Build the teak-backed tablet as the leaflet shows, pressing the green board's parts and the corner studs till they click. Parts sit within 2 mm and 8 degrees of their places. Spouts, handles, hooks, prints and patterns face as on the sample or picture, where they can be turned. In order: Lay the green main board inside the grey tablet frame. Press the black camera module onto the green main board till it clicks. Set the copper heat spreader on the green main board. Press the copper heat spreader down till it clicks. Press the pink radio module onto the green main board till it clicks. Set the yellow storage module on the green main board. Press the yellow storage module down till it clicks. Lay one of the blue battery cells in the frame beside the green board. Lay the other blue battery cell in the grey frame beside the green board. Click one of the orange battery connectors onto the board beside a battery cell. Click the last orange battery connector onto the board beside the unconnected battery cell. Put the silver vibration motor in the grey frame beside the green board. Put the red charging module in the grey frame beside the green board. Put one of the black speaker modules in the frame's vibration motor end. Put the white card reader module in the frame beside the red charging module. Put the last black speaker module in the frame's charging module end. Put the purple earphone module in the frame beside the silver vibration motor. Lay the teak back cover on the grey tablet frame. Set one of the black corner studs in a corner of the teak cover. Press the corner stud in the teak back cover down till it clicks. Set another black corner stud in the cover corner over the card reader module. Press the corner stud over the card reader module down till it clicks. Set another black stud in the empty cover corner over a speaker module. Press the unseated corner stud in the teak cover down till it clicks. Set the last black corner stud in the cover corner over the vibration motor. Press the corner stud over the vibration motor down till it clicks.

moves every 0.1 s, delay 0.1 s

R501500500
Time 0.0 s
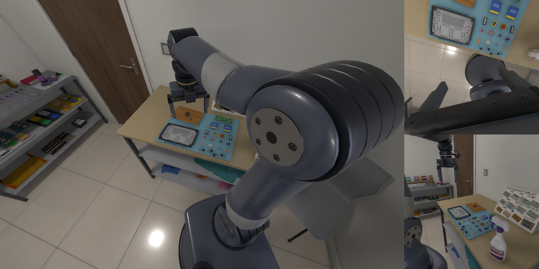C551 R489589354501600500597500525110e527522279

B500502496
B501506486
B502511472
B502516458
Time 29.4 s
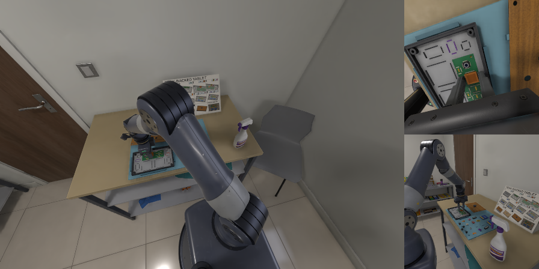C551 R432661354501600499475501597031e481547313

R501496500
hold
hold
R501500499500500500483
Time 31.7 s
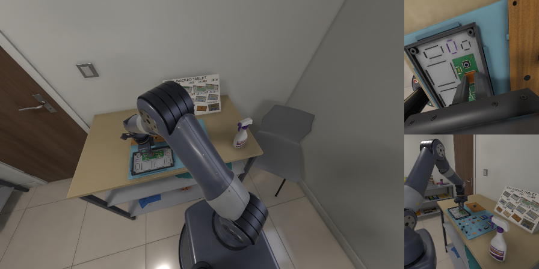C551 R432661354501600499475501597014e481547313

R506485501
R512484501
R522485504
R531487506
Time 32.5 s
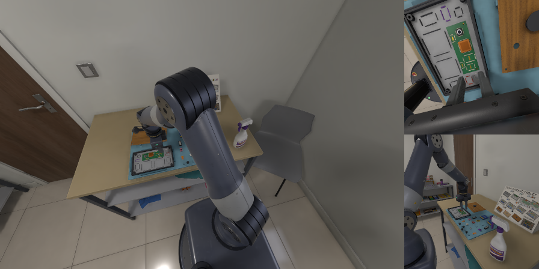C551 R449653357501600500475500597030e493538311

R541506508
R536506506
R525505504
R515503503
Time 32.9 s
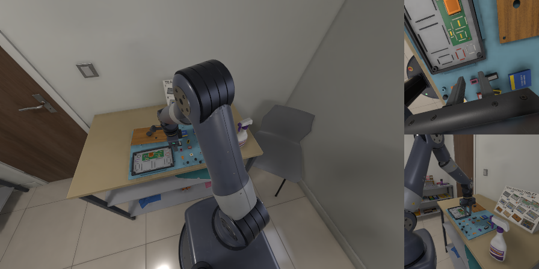C551 R468656361500600500476500597030e502536313

R507501501
R503500500
hold
hold
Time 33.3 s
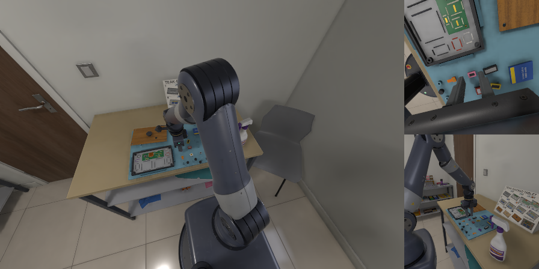C551 R471656361501600500476500597030e503536313

hold
hold
R500500499
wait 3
R501505500
R501510500
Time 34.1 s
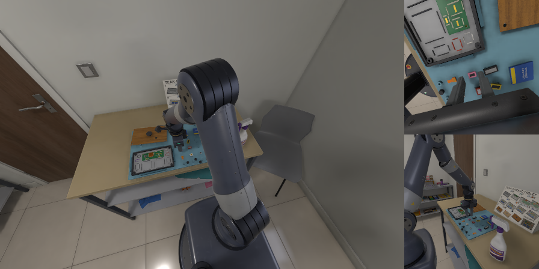C551 R471657361501600500476500597030e502536314

R501511500
R501509500
R501507500
R501505499
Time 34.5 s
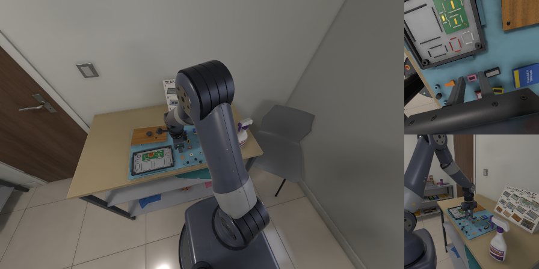C551 R471661361501600500476500597030e501538316

hold
hold
R500499500499499500480
hold
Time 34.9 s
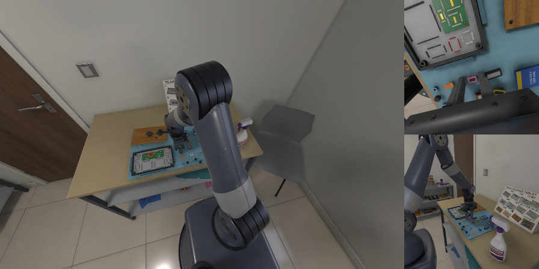C551 R471662361501600500476500597030e501538316

R501500500500500500500
hold
hold
hold
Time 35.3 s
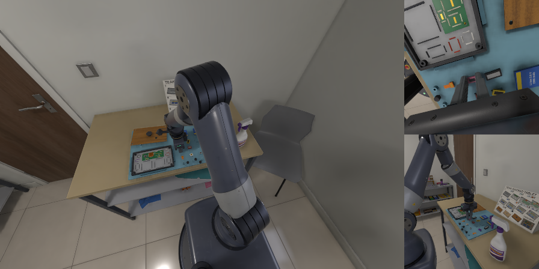C551 R471662361501600499476501597018e500538317

R501498499
R501492499
R500487500
R496487499
R491490497
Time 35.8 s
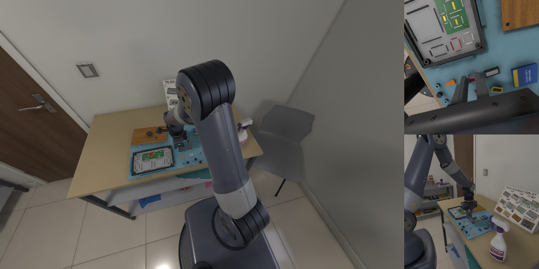C551 R470658361501600499475501597018e502537314

R481493496
R472495495
R465498493
R462500491
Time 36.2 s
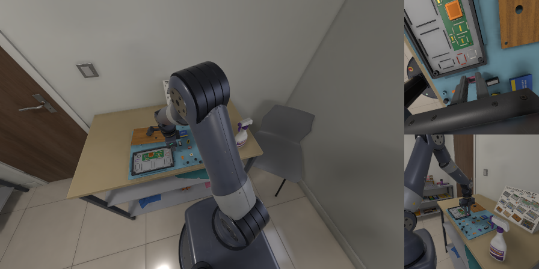C551 R461656360501600500475501597018e499537313

R464501492
R470501493
R479501495
R487501497
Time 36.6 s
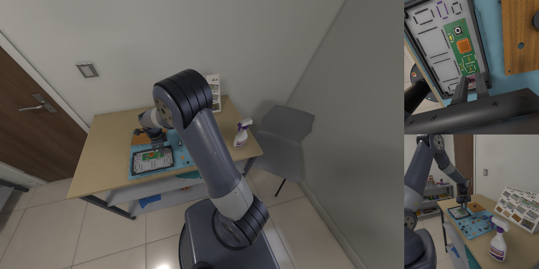C551 R446657356501600500475501597018e491541312

R495500499
hold
R501499499
hold
hold
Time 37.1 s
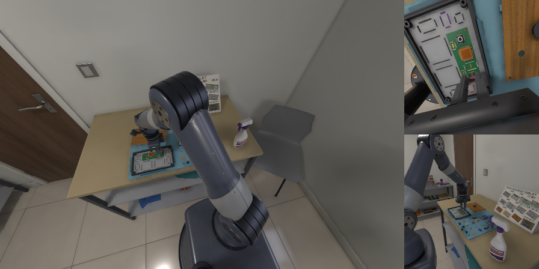C551 R444657356501600500476501597018e489542312

hold
hold
R502499500
hold
R501499500
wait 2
R501503499
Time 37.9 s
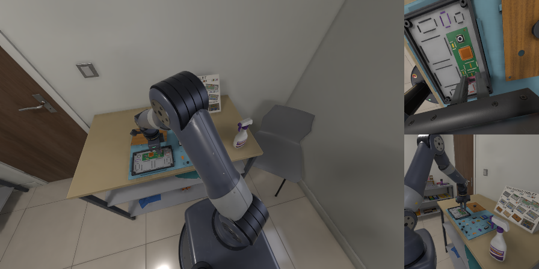C551 R444657356501600500476501597018e489542312

R501508499
R501509500500501501500
R501508500
R501507500
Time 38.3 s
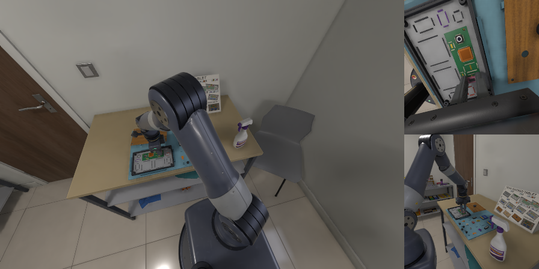C551 R444661356500600499476501597018e488543314

R501506500
R501505499
R501507499
R501509499
